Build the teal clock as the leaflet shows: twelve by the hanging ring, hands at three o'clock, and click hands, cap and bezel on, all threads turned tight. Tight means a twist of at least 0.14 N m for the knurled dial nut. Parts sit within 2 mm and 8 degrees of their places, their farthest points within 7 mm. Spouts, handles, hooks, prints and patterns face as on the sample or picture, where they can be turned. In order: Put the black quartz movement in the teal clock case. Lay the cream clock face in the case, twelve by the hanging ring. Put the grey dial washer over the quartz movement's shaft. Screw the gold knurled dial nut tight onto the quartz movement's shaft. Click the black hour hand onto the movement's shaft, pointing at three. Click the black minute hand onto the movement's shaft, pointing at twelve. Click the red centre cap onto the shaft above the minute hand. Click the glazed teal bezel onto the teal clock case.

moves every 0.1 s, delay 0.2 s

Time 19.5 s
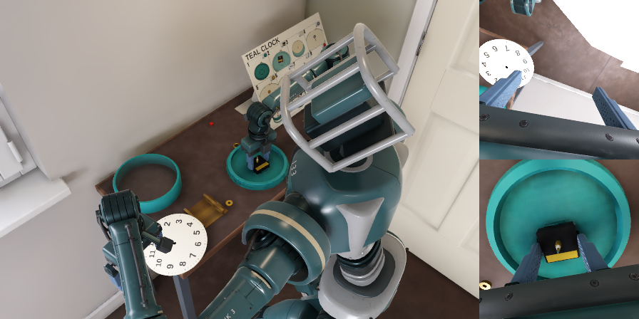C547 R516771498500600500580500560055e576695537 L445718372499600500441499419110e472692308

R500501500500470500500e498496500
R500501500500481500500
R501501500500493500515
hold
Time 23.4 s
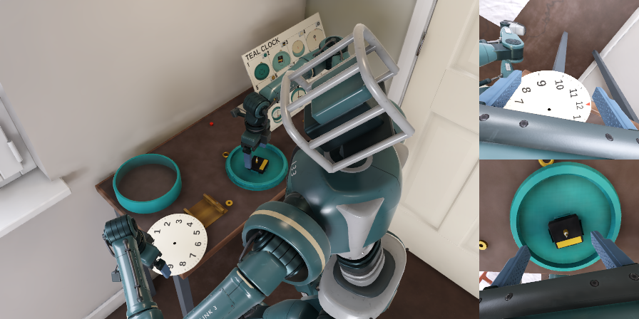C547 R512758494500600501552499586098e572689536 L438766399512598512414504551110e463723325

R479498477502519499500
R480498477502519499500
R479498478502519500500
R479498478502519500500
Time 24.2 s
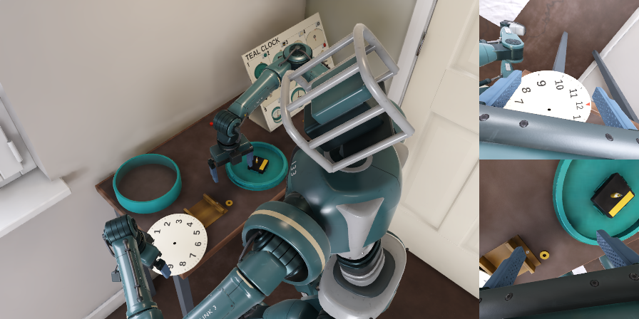C547 R494756474505600506590493543110e543688523 L438766399512598512414504551110e463723325

R479498478503519500500
R479499478503519500500
R479500478503519501500
R479501477503519501500
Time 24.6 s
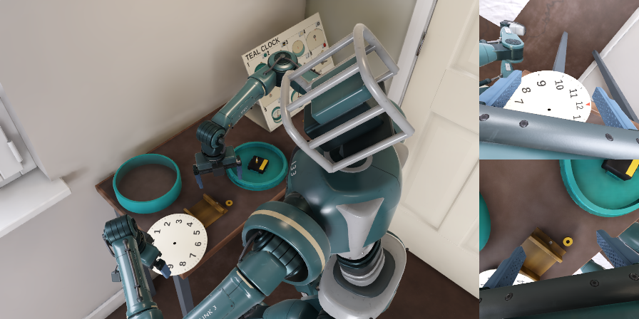C547 R484755464507599508598491515110e531688513 L438766399512598512414504551110e463723325

R479502477503518501500
R479503477503518501500
R479504478503519501500
R480506478503518501500
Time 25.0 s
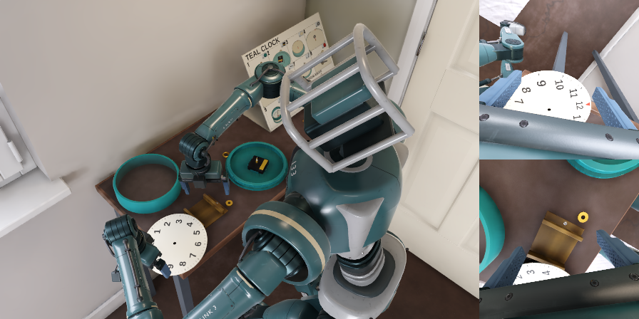C547 R475755454510599510599492486110e522688501 L438766399512598512414504551110e463723325

R482506480503516501500
R484506483503514501500
R488504487502511501500
R492503491501507501500
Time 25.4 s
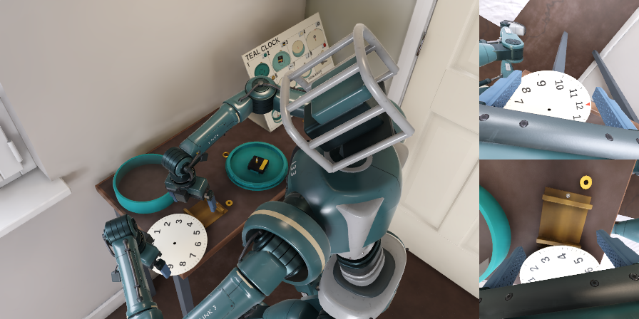C547 R466758445512599512591494460110e515691487 L438766399512598512414504551110e463723325

hold
hold
R500500500500500500500
hold
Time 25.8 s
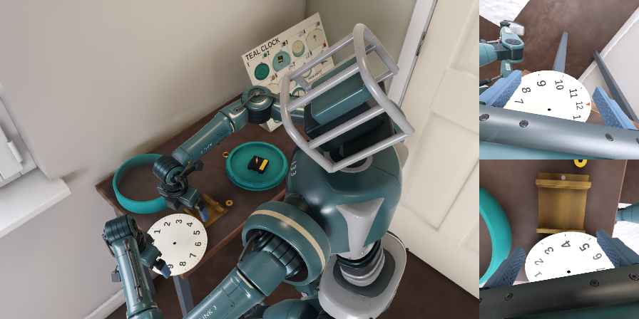C547 R463759441513598513586495449110e513692480 L438766399512598512414504551110e463723325

R500500500
R500501500 L500501500500500500460
R500505500 L500507499
R501511500 L500513499
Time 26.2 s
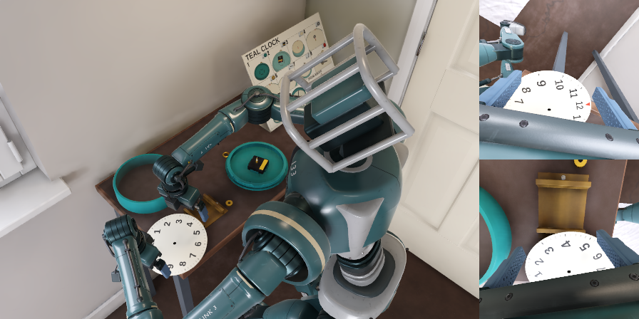C547 R462759441513598513586495449110e513692480 L438766399512598512414504551110e463723325

R502516501 L501519498
R503518502 L501522499
R502516502 L502521500
R501513501 L502517502
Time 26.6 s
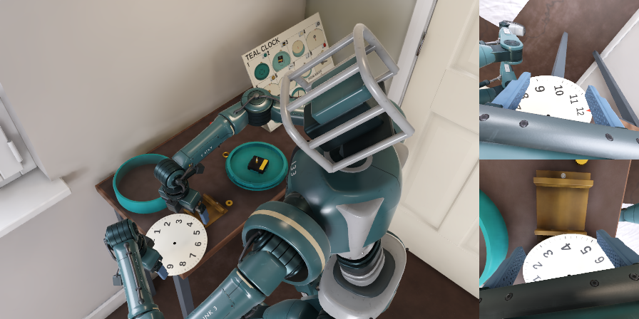C547 R463763441513598513586495449110e513695480 L438771398512598512414504551081e464724324

R500508499 L503510503
R499504497 L502504504
R498501496 L502501504
R498500496 L502499504
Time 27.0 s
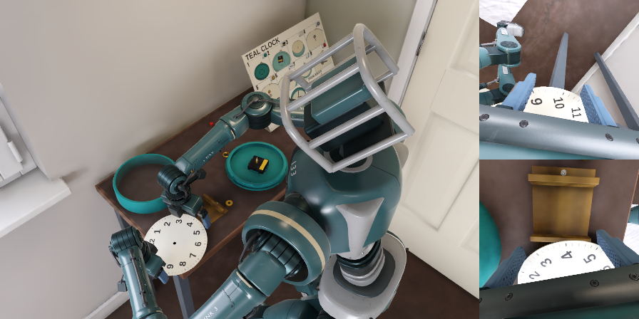C547 R464769441513598513586495449110e513698480 L439778399512598512414504551070e465726325

R498500497500500500500
hold
hold
R499496497498501502500 L502492503500499500500
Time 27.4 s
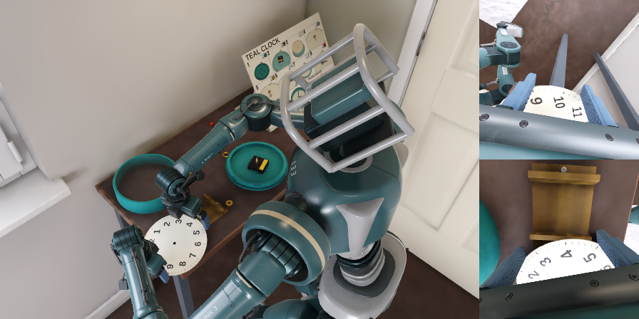C547 R463769441513598514586495450110e513698478 L440778400512599511414504551070e465727325

R499491497496501503500 L502485503499499502500
R499487497495501505500 L501478503497500503500
R500486496494501505500 L501475503496500504500
R500485497494501505500 L502474503496499504500
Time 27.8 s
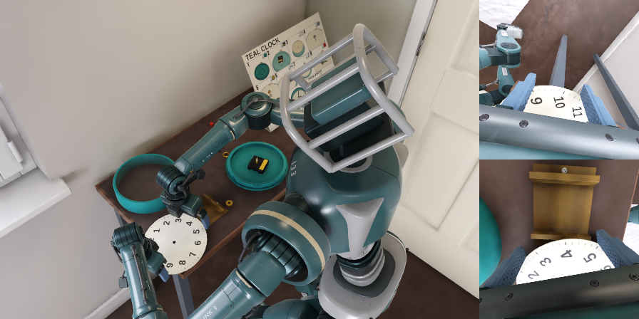C547 R463768441512599512587496450110e513697480 L440775400510599510414504551070e465726326

R500484498494501506500 L502474504497499504500
R503485501494501505500 L505476508497500504500
R508488506494502504500 L510480514497501503500e488495515
R517492515496503503500e515490530 L516487524499502502500e486494520
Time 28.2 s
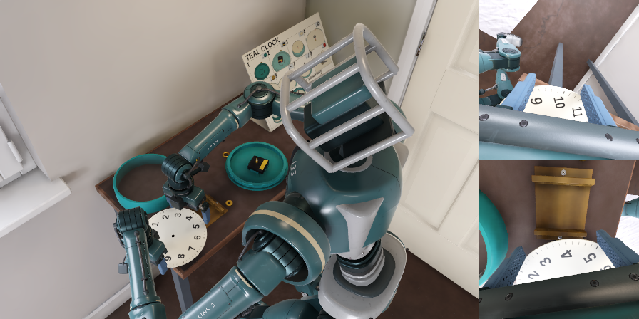C547 R463762441505600506587499450110e515693487 L439765400503600503414501551070e462724328

R523496522498504502500e518484532 L522494532500503500500e486498525
R524498524498504501500e517461522 L523498533501503499500e486497526
R523499523498504500500e516448511 L522499531501503499500e487494524
R523498523499505500500e517452507 L522499531501503499500e487493526
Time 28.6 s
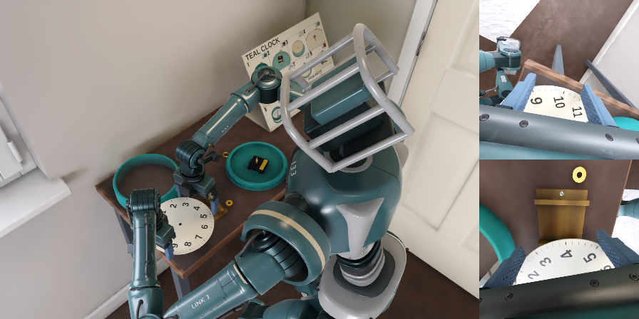C547 R470758448501600502585501447110e521688500 L445759408499600499416500554070e456723337

R526499526499505500500e520460508 L524499535501504499500e488494531
R528499529499505500500e523465511 L526499538501504499500e489495536
R529498530499506501500e525471513 L527499538501504500500e491496539
R528498530499506501500e526477514 L527499538501504500500e492495540
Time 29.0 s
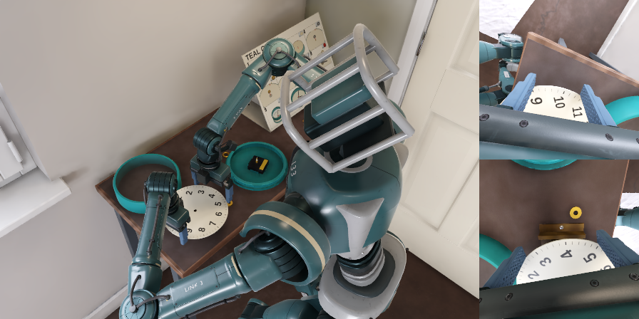C547 R481759459501600501582500443110e529668504 L454759421499600498419500558070e451720349

R528499531499506500500e527483516 L527500538501504499500e496497541
R529499531499505500500e529487518 L527500539502504499500e497494542
R529499530499505500500 L527499538501505499500e500494543
R529499530499506501500 L527499538501505499500e504497543
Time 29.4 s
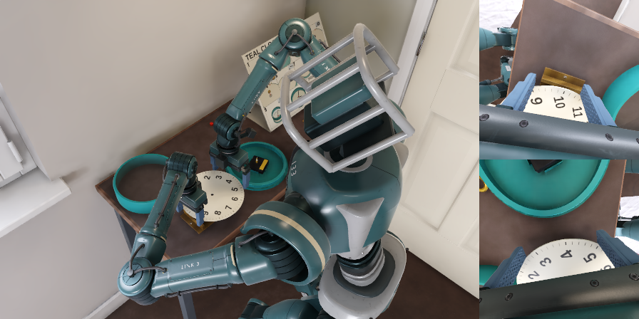C547 R494758473501600501578500437110e540658510 L465759437499600498422500563070e447718366

R528499531500506501500 L527500538501504499500
R528500530500506500500e537502522 L528500538501504499500
R528501530499505500500e544515529 L528501538501504499500
R528502530499505501500e551525532 L528502539501504499500
